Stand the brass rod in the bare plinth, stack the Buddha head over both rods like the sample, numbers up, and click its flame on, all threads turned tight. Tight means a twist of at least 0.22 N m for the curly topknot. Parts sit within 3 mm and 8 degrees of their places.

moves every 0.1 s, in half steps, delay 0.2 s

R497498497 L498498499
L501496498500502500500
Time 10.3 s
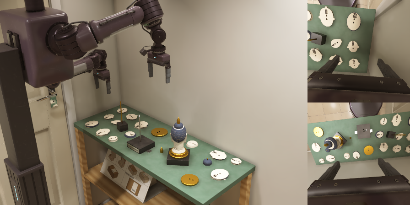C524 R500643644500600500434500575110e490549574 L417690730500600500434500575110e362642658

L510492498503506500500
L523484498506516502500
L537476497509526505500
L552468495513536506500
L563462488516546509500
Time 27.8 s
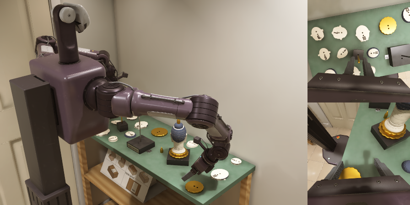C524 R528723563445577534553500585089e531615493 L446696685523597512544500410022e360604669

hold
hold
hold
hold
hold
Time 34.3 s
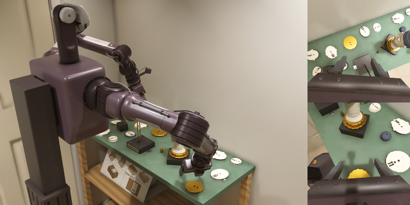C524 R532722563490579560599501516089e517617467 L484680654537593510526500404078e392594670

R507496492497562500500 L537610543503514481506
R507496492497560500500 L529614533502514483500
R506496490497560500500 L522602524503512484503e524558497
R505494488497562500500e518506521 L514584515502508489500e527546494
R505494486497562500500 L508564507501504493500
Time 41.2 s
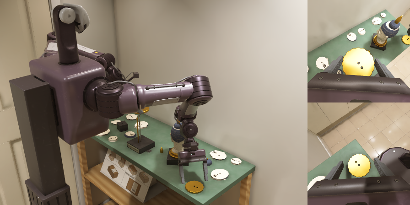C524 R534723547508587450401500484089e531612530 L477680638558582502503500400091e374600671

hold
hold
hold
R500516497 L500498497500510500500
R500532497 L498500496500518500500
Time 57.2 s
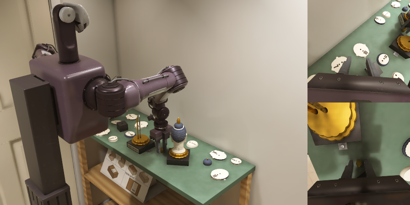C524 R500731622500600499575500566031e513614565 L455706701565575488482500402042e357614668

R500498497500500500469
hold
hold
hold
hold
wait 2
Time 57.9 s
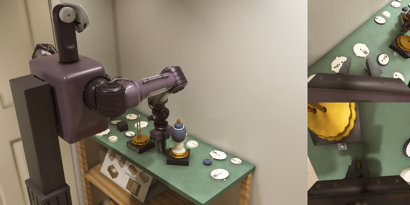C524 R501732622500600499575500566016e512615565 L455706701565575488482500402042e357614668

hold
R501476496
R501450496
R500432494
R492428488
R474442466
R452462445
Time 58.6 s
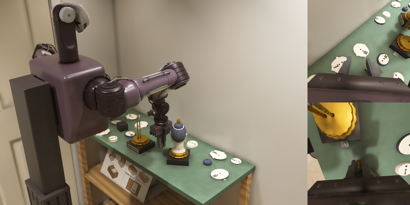C524 R501723622500600500575500566016e514608563 L455706701565575488482500402042e357614668

R437480432
R432492422
R443498413500502500500
R466500405500506500500
R506504402500510500500e533494441
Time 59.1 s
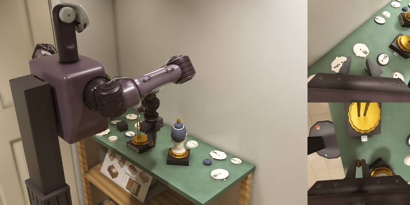C524 R488713607500600500575500566016e520601555 L455706701565575488482500402042e357614668

R543508402500514503500e539496415
R561510405500514503500e544520392
R570512410500516500500e541538374
R574518424498518499500e527544380
R575524438498518499500e513538397
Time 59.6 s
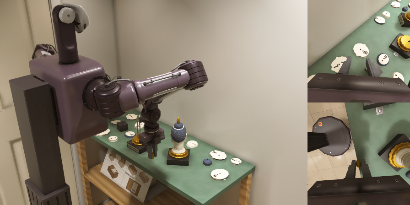C524 R491715582499600500581500558016e530602534 L455706701565575488482500402042e357614668

R576528458500520500500e505528427
R573532474500520500500e499528446
R563532483500516500500e498530466
R547530488501514498500
R527528494
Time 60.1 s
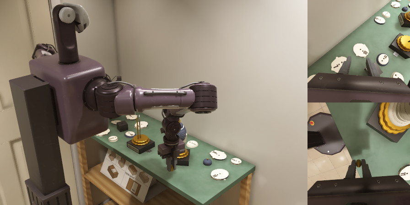C524 R512722567499600500591501542016e533612508 L455706701565575488482500402042e357614668

R512526495498504499500
R503524497
R498522499
R498512499
hold
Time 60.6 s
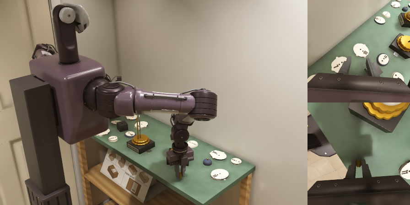C524 R519730566500600499593500536016e533616507 L455706701565575488482500402042e357614668

hold
R498498499502500501516
hold
hold
R500500497
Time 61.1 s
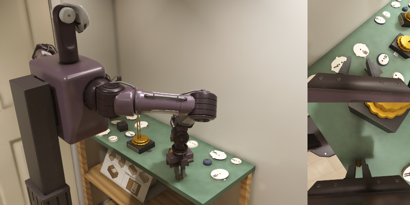C524 R519731566499600500593501536016e533617508 L455706701565575488482500402042e357614668

hold
hold
hold
hold
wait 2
R500496497 L500494497
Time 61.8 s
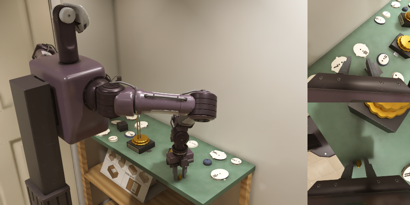C524 R519732566499600500593501536032e533617507 L455706701565575488482500402042e357614668

R500478497 L501474496
R500454500 L507452492
R500430500 L534444474
R498416496 L562446453
R501408496 L588456439
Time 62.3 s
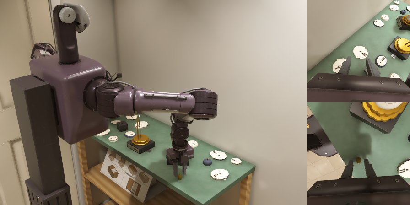C524 R519725566500600500593500536032e533615506 L456699700565575488482500402042e355613667

R501408496e496456480 L601468429
R501408498 L605474425
R500406500 L604474426
R500406500500502500500e491450489 L601476426
R509414502503506500505e487442491 L601472426
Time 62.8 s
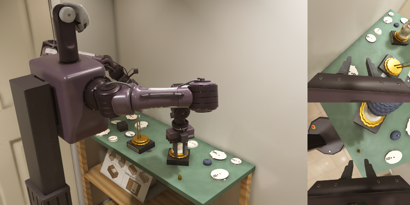C524 R520699566500600500593500536032e532604498 L482690683565575488482500402042e366610671

R542456516509524502500e492474488 L603472428e598488503
R576502532516542506510e499508489 L604476426
R598534540522552506500 L607488426
R605548544526556501506 L606502428
R608552544525558498500 L599526429
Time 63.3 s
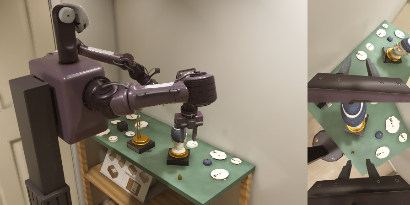C524 R531688571498600510599500514042e529596494 L511683663565575488482500402042e391608672

R606552542525558495505 L589550434
R605550544525558490500 L578570444
R608550544523558488505e511532539 L570586450
R608550544522556487500 L561596455
R603548540522554484503 L554594462
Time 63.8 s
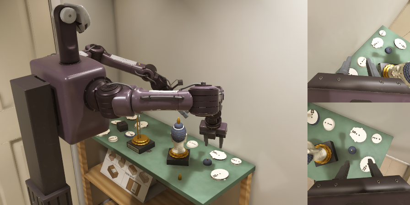C524 R561702583512595529592500460058e531606496 L537696645565575488482499402042e419616664

R584546531517546486500 L538582472
R563540523511534488500 L524564481
R535536515506522490500 L509550492
R513532509 L500540497
R505524507503504497500 L496522502
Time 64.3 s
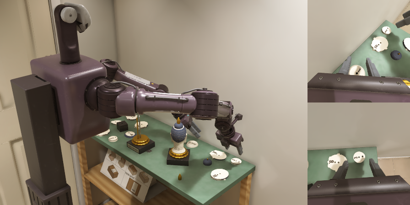C524 R585715591535588533568500427061e533615507 L550718636565575487482499402042e436630649

R506514508
R506508508
R508506509
R508508509
R505510510
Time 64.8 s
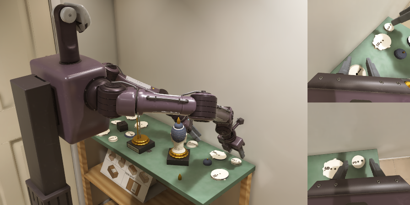C524 R588720594538587533566500425061e533620512 L550723636565575488482500402042e437634645

R503510505
R500508503
R497504500
hold
hold
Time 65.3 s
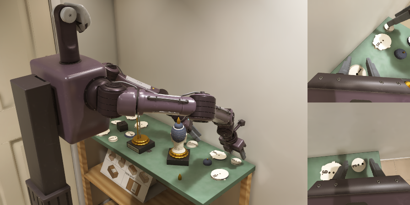C524 R590723595538587533566500425061e532622516 L550723636565575488482500402042e437634645

hold
R498498499 L496498499
L496508499
L497524500
L497534500
L494534500
L489522501
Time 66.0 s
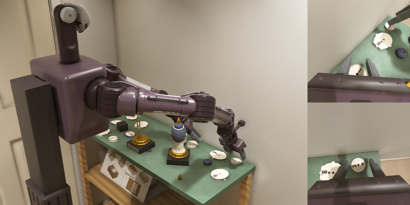C524 R590723595538587533566500425061e532622516 L550725636565575488482500402042e438636644

L479510500
L467500501500498503500
L462496498502500504500
L460496494502500504500
L457500494500498506500
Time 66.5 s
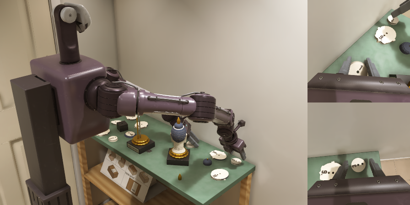C524 R590724595538587533566500425061e532622516 L547731636564576488482500402042e436638644

L459500496501498508500
L459500496501496508500
L459498496501496508500
L457500494501494508500
L457500497502492510500
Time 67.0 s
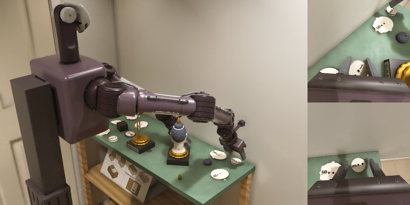C524 R590724595538587533566500425061e532622516 L536731635560579490484500401042e430635652

L457500497502490510500
L459498499501486511500
L459498499501482511500e498492506
L460498500499476510500e499494504
L462500501499472510500
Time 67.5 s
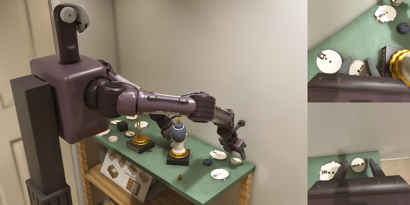C524 R590724595538587533566500425061e532622516 L525731634553585496493500400042e426633656

L463500503499470507500
L467500501499468504500
L472500502500468503500
L475500502500468500500
L477498502501468498500
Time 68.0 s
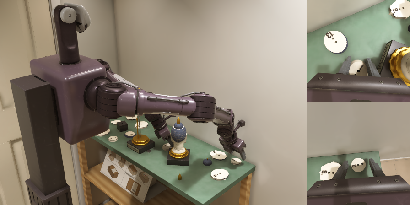C524 R590723595538587533566500425061e532622516 L516731635546588509520500402042e423633658

L479498500503468497500
L480500499502466494500
L480500496502466494500
L480498493504468495500
L481498491504468495500
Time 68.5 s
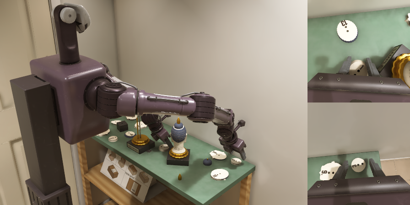C524 R590724595538587533566500425061e532622516 L510731635543587524549500413042e422637657

L479498487505468494500
L478500483505470494500
L477500480505472494500
L479500479505474497500
L481500476504478498500
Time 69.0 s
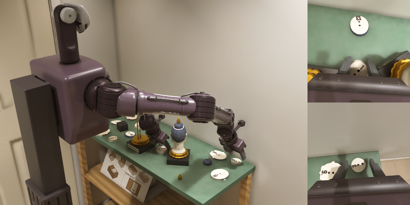C524 R590724595538587533566500425061e532622516 L505731632538584540573500432042e423645652

L481500476504482498500
L483498474504486498500
L484498473503490500500
L482498471
L482500469500502500500
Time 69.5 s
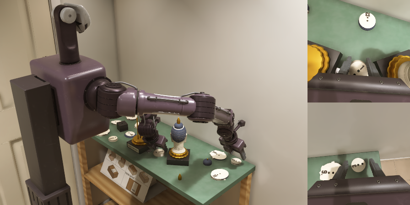C524 R590724595538587533566500425061e532622516 L501731626531581550585500447042e425655644

L484500467497508500500
L485500463495514503500
L482500463491520508500
L482500463486524509500
L482500466485524511500
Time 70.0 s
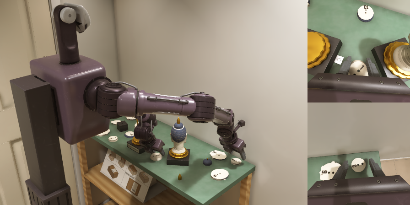C524 R590723595538587533566500425061e532622516 L497731617532582548583500444042e424659640

L484498467485524514500
L482500471483522517500
L481500473481518518500
L481500476480514523500e512484505
L480502477479510524500e521476503
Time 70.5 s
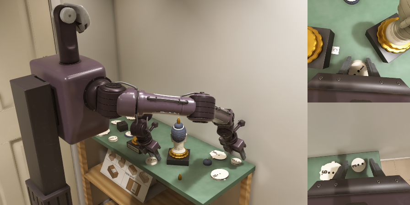C524 R590724595538587533566500425061e532622516 L493731608530591529568500427042e422656644

L477502480479502524500e524474503
L478502483479496524500e524476500
L479500487480494523500e523478498
L479500490483492520500e520478499
L484500494488494514500e514484499
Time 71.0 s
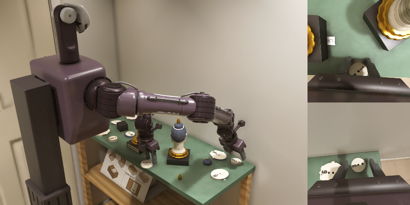C524 R590724595538587533566500425061e532622516 L488732602511599509564500423042e427651645

hold
hold
hold
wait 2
L496500502
L496500505
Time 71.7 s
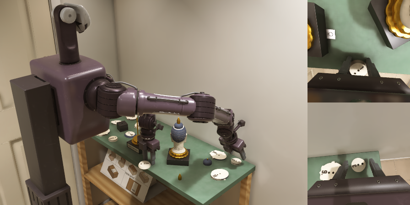C524 R590724595538587533566500425061e532622516 L485732600500600500567500425042e429647646

hold
L496500502
hold
hold
L497500497
L494498495e508490499
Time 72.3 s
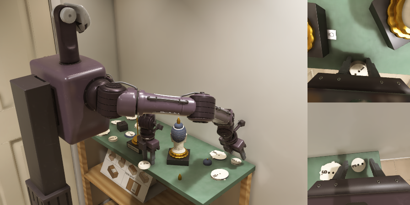C524 R590724595538587533566500425061e532622516 L485732601500600500567500425042e429647646

L491498495e510486501
L493498496500500500532e507488501
L494500498e506492500
hold
L496498499
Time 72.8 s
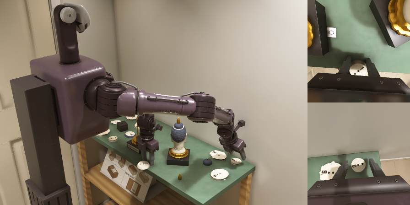C524 R590723595538587533566500425061e532622516 L484732600500600500567500426042e430645646

hold
hold
hold
hold
hold
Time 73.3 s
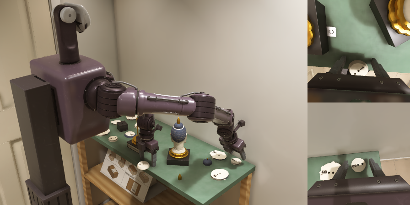C524 R590724595538587533566500425061e532622516 L484732600500600500567500425074e430645647

L492498493505500494500e504494501
L482498484513500485500e509486502
L473496474521500476500e517476499
L465496464528500471500e534472482
L466496465525500471500e543474469
L474496475520500477500e540480466
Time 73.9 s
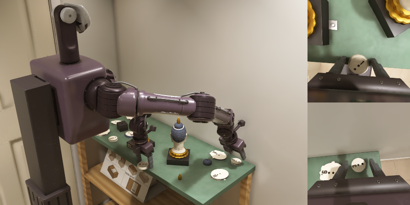C524 R590723595538587533566500425061e532622516 L479732596513598512567500426074e432642647

L485504487511500488500e529486472
L493514496e516490485
L497514503e505496494
L500506503500500500497
L499500502
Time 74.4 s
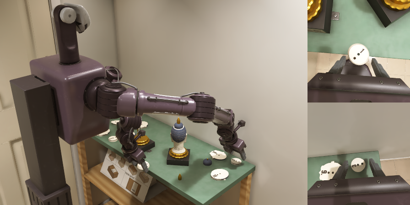C524 R590724595538587533566500425061e532623516 L475734591527593524567500426074e441637640

hold
hold
hold
L497498500500500500497
hold
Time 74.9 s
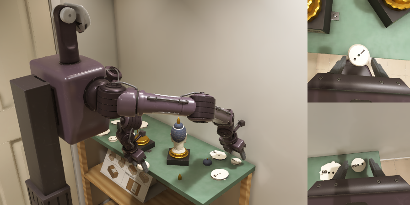C524 R590723595538587533566500425061e532622516 L475734591527593524567500426071e441637640

L498498499500500500497
hold
L497500500500500500497
hold
L497498500500500500497
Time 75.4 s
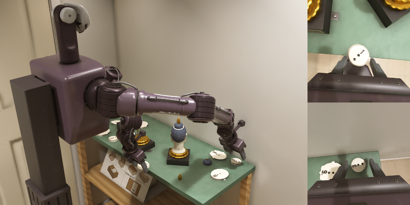C524 R590724595538587533566500425061e532622516 L476734591526594524567500426062e441637640

L497498500
L497498500501500498497
hold
L498500499500500500500
hold
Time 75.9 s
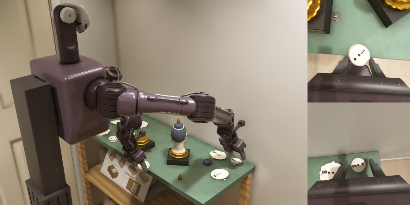C524 R590724595538587533566500425061e532622516 L475734591527593524567500426060e441637640

L497498500
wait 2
L497478500500498500500
L497452503500496500500e512464505
L498430511500490500500e526424501
L497412521500482500500e528394498
L495398536500474500500e519370503
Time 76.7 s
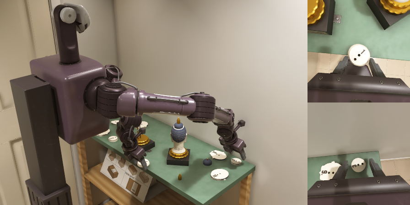C524 R590724595538587533566500425061e532622516 L475729592526593524568500427060e442634640

Re501498511 L495392546500468500500e504354501
L494390553500466500500e484348500
L494390556500464500500e467348495
L492396564500464500500e449360495
L494406574500462503500e438396510
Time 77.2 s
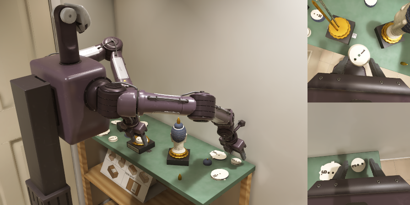C524 R590723595538587533566500425061e533622517 L475702602520593530584500445060e445598640

L495434588499462502500e437444533
L494464598500466500500
L493492587500474500500
L496508563500480500500
L497520534
